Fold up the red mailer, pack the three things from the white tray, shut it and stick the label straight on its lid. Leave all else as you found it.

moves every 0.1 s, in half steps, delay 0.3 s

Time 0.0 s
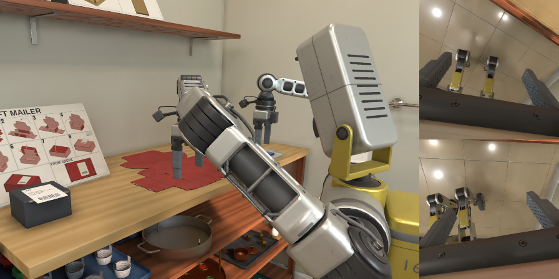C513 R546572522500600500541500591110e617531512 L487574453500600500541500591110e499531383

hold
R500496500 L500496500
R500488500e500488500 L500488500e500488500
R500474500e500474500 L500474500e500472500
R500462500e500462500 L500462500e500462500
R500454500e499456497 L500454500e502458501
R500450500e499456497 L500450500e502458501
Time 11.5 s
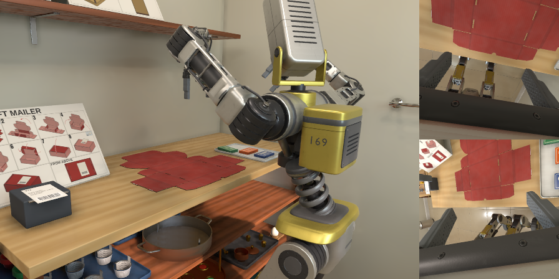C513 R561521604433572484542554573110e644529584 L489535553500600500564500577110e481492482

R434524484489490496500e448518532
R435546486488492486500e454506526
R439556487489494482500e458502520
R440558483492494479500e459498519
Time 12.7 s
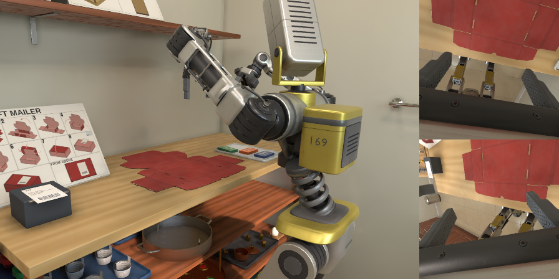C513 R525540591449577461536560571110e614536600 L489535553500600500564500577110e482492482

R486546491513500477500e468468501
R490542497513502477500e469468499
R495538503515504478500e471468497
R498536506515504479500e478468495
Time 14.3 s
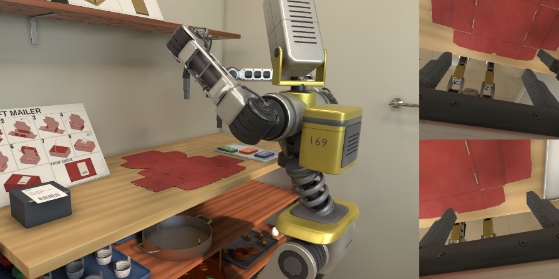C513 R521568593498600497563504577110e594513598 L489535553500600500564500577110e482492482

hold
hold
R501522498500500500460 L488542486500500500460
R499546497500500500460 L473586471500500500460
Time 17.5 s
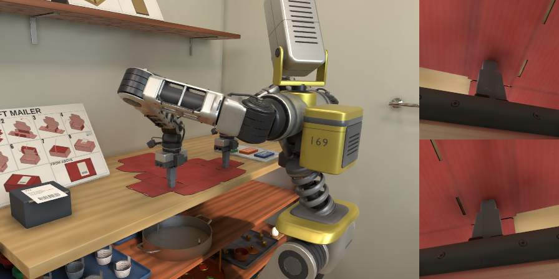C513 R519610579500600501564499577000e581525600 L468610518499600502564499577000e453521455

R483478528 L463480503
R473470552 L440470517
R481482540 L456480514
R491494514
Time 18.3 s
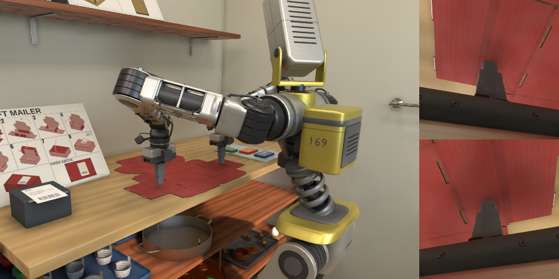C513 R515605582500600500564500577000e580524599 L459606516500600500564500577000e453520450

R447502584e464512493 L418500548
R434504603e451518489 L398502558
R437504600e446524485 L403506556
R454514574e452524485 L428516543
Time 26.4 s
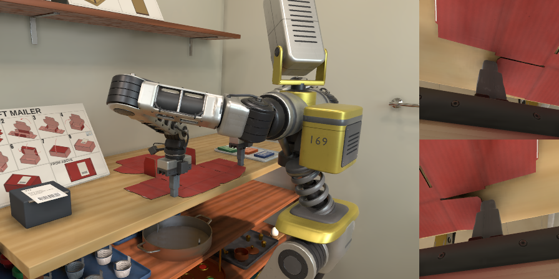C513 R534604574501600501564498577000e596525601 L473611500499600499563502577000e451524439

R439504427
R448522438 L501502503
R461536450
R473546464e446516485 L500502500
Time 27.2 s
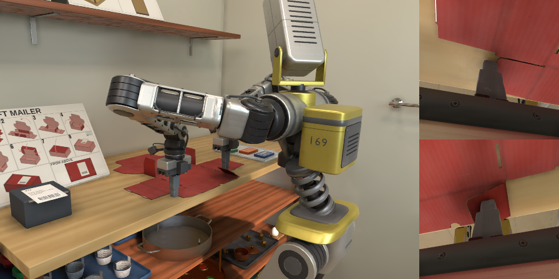C513 R517604553501600500563499577000e570522596 L473611500500600500563500577000e451524439

R500526500 L508502509
L510500514
L512496514
R500526500 L512490514
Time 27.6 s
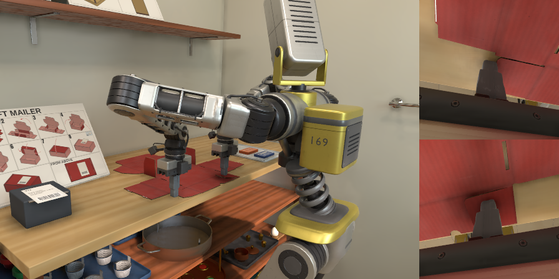C513 R516609552500600501563500577000e567525595 L473611500499600500563501577000e451524439

L512476514
L514464517
L521450526
L529442536
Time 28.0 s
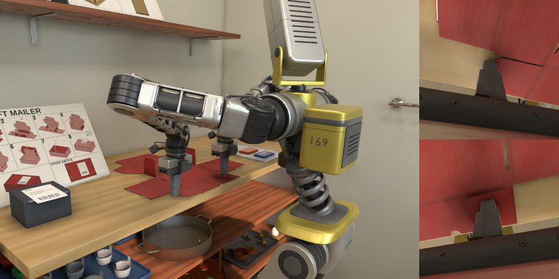C513 R516609552500600501563499577000e567525595 L473609500498600498563503578000e451524440

L545454556e508472549
L557476572e510478576
L558506575e511494587
L549522564
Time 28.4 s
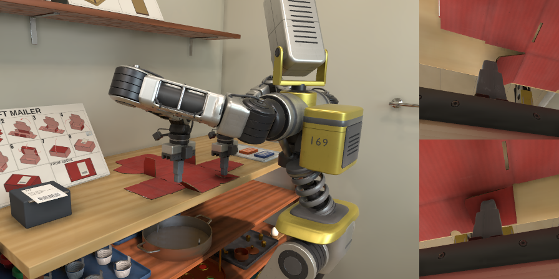C513 R516609552500600501563499577000e567525595 L477598504498600498563502578000e452519441

L539536550
L528546538
L514550523
L505548512
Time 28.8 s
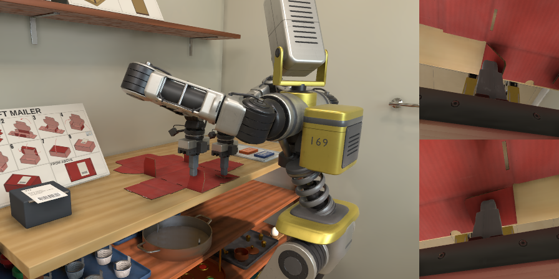C513 R516609552500600500563500577000e567525595 L489599519499600500563501577000e455517459

L501538504
L497528501
L498526499
R501520503 L497520497
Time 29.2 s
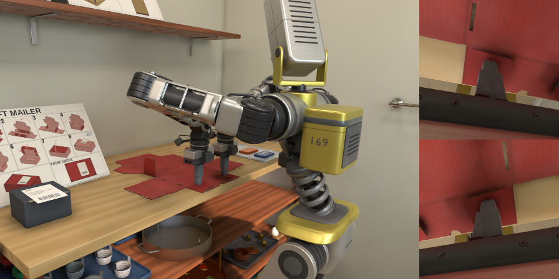C513 R516609552500600500563500577000e567525595 L492608523499600500563500577000e456523468

R510488514 L488488486
R523450528 L475450471e493466454
R535422542 L465422458e491452428
R543418545 L465420451e493456420
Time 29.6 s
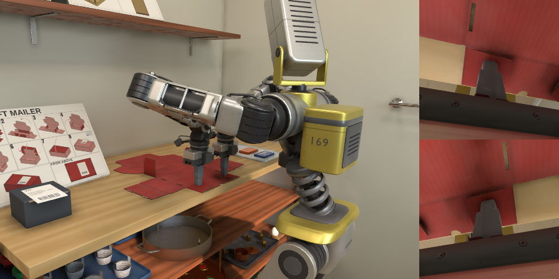C513 R516608553500600500563500577000e567525595 L492608523500600501564499577000e456523468

R537434530 L478434457
R528450511 L495448469
R517470499 L503472484
L502492494
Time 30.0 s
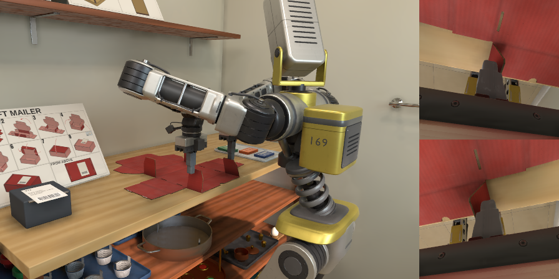C513 R524593561500600500563500577000e581518598 L485593514500600501563500577000e454516454

hold
hold
hold
R512504487500468500540e506498502 L489498536492468500520
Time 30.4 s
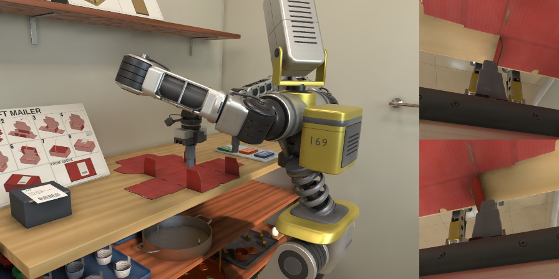C513 R527588561500600500563500577000e587516598 L485588511500600500563500577000e455513448

R527508473500436500540e504498499 L478496571484438497500
R533510468500426500538 L475500587482426498500
R532512466500424500500 L474508584482424498500
R527516467500424500500 L474516582482424498500
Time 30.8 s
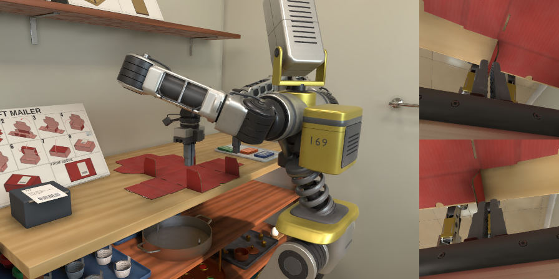C513 R529588559500600500550500587021e587516598 L483588516500600496550503586019e455512452

R525522468498424499500 L477522581484426499500e531528587
R520528469498424499500 L477528581484426499500e536538587
R515534471500424500500 L478534577484426499500e541546584
R509540478500424500500 L483554562482426498500
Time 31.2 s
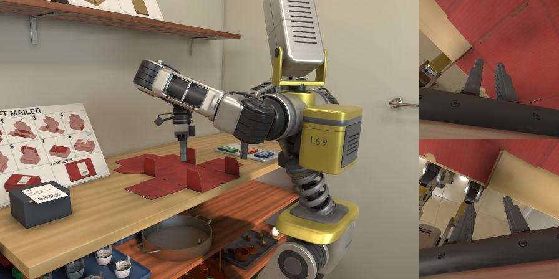C513 R535591552500600500495500600044e587517599 L478590534508598483496517599020e460515472

R507542485500428500500e477516499 L491570543484428499500
R504534493500442500500 L495566524487440500500
R501524498500458500500 L497552510489456501500
R496514501500476500500 L499540504496478501500
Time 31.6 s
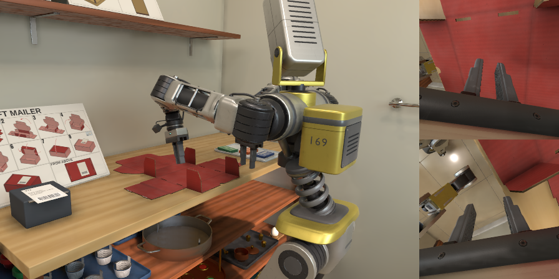C513 R538599547500600500442500581044e583521599 L474599549521595478446530579020e469525490

R494502506 L499532502
R488482511 L498522499
R480466517 L498520499500500500500
R473460521505502506500
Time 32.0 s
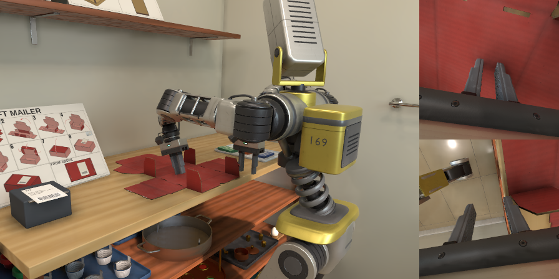C513 R538604546500600500422500562044e580523599 L474608551527594478427534559019e472535495

R466462527510500514500
R458468535513500519500
R450474541516500522500
R445488543523500528500e497486495
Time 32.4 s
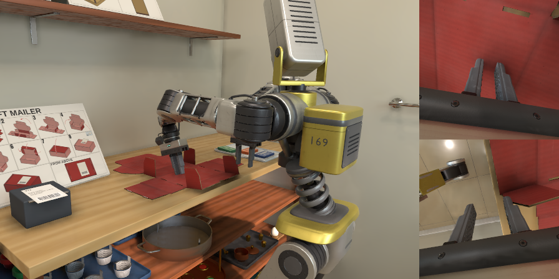C513 R534596550497600503422496563043e582520599 L474609551526594479427534559019e473536496

R442502545526500531500
R447516542526502531500
R455522538522502530500
R464514529519500525500
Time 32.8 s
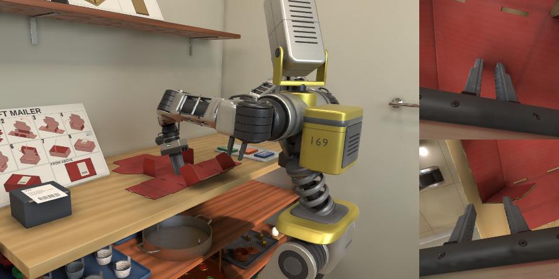C513 R525592558480597516425474560043e583517598 L474609552526594480426533559019e472536495

R466504523517500520500
R456504505509502511500
R453514483499502497500
R449530469482502478500
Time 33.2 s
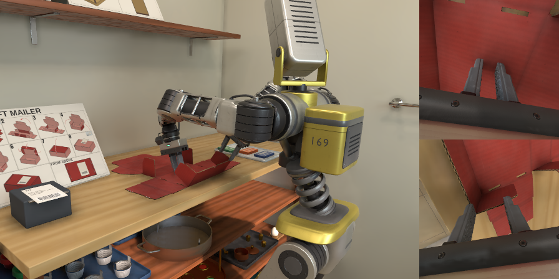C513 R517591563461587531432450554044e582518598 L473608552525595480426532559020e472536495

R496502505500500500500 L495504503500500500500
hold
R504494499
hold
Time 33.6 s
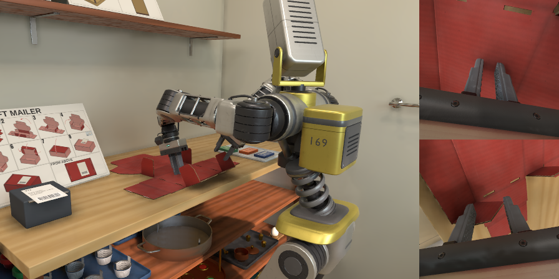C513 R512592563461586533432449553044e577518597 L473609552526594479426533559019e472536495

hold
R509472492
R521448486497500495500 L501504498
R543456478487500481500
R560480470476498469500
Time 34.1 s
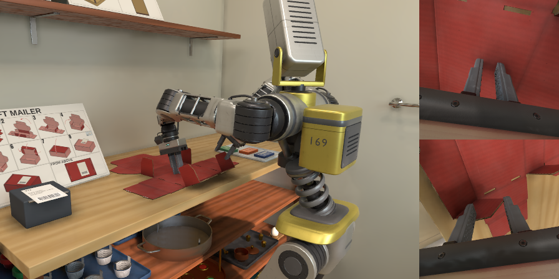C513 R514591563461586532432449553044e578518597 L472608552525595480426532559020e472535495

R567504466473496466500
R567524466471496466500
R557546472471498464500e506524508
R541558477473498466500e488528505
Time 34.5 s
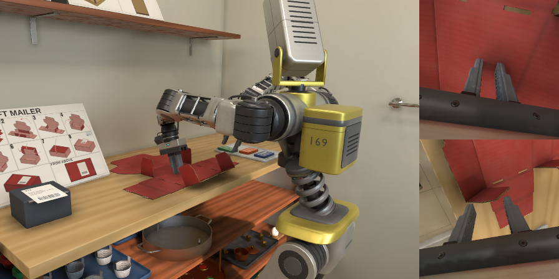C513 R522582558472593524426463557044e584513597 L472608552525595480426532559020e472535495

R524552484482498478500e487528507
R516538490
R508522496499500497500
hold
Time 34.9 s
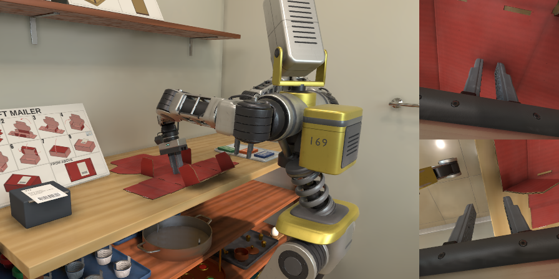C513 R534591552496600503420495559044e586517599 L472608552525595480426532559020e472535495

hold
hold
R484500512503500503500 L501516498
R471500520506500506500 L501526498
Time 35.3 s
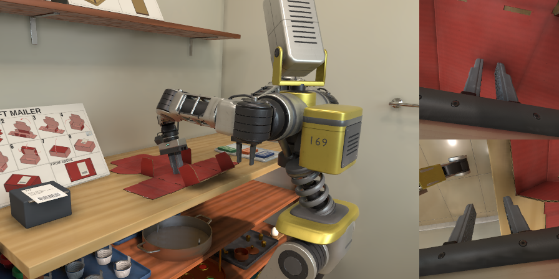C513 R536596550500600500419500559044e585520599 L472608552525595480426532559020e472535495

R471500520506500508500 L501526496
R476498518504500508500
R475492519505500510500 L501524496
R470486522507500511500
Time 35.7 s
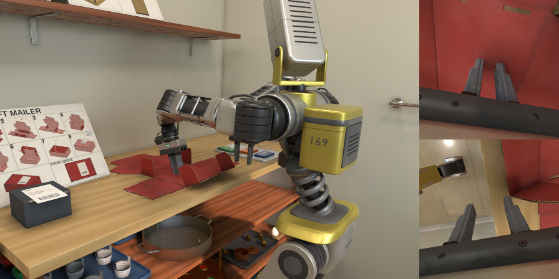C513 R533596552498600503419497559044e584520599 L472609552525595480426532559019e473536495

R468484523509500511500
R467486525509500511500
R467492525510500514500
R465498525511500518500e499494497
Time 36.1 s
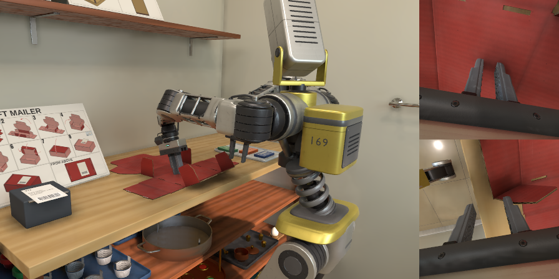C513 R528594556491599507420489559044e584520599 L472609552524595481425531559019e472536495

R465506525513500519500
R465510525515500519500
R465516525516500522500
R467518525516500524500
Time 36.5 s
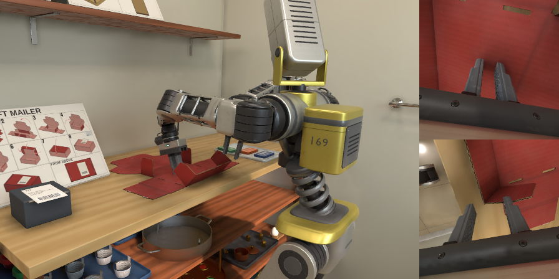C513 R521592561481597515422476557043e584519599 L472609552524595481425531559019e472536495

R478516516510500514500
hold
hold
R499508502
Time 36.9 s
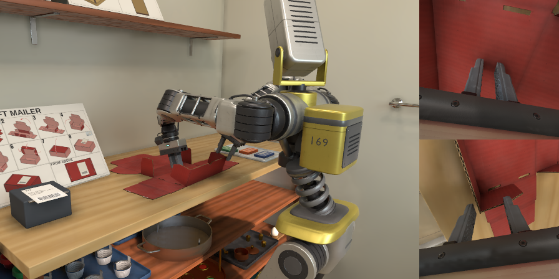C513 R514594566465590526428456553044e583521599 L472609552524595481425531559019e472536495

R497506503498500499500
R489498509504500508500
R477490512510500514500
R470492495
R465498472497500497500
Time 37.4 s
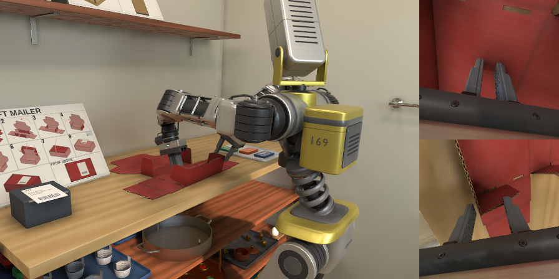C513 R513594567462588528429453552044e582521599 L472609552524595481425531559019e472536495

R465512466481500475500
R466522468468500456500
R477528472462500448500
R489530474461500450478
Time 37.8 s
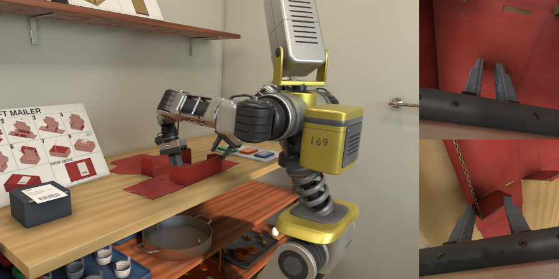C513 R509593565459586531431448550044e577521598 L472609552524595481425531559019e472536495

R505522478471500466500e473516492
R512510483484500483460
R509506490494500494500
hold
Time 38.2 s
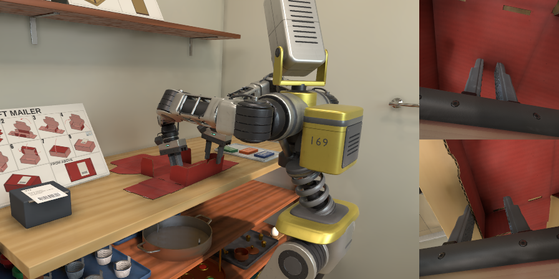C513 R505598559492599508420489559040e566523594 L472609552524595481425531559019e472536495

hold
hold
hold
hold
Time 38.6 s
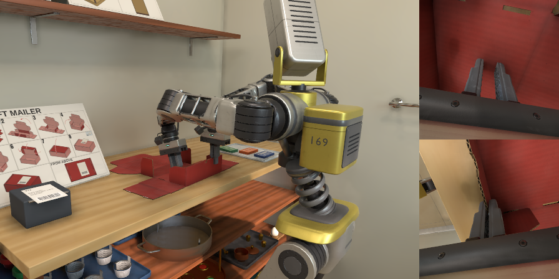C513 R507599557500600502419499559002e565524594 L472609552524595481425531559019e472536495

R498510499
R498514499
R498516499
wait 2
L495482494500502500500
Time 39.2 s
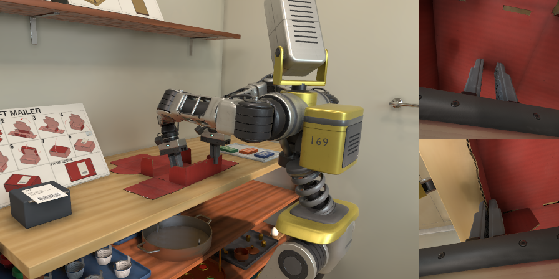C513 R507599557500600502419499559002e565524594 L472609552524595481425531559019e472536495

L490438493503500505500
L476404495509498511500
L465404499514498517500
L435434507514498521500
L410464514516498522500
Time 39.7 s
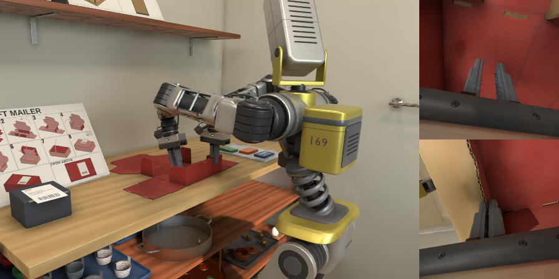C513 R507599557500600501419499559002e565524594 L471600551521596483424527559020e470531493

L392488517516498522500
L389500520516498522500
L391510520514498521500
L395520520515498519500
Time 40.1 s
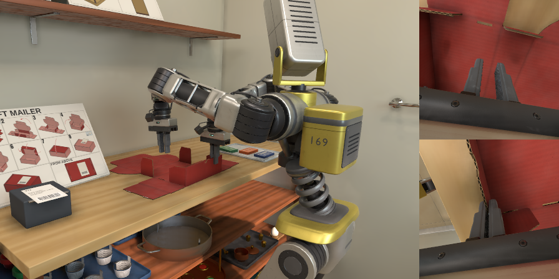C513 R507599557500600501419499559002e565524594 L456587553506600495420508560020e467520487

L424552514512500514500
L455580509506500508500
L481580507
L495562503501500503500
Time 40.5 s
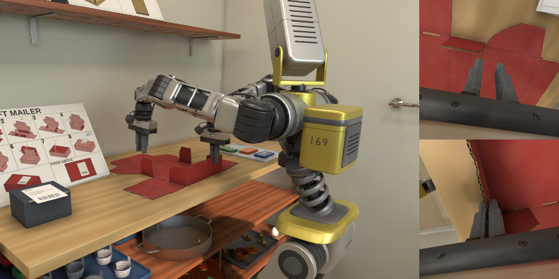C513 R507599557500600501419499559002e565524594 L433590557492599506419490558020e467525488

L501534498
L506510494
L513482493e488468484
L521464488e486450477
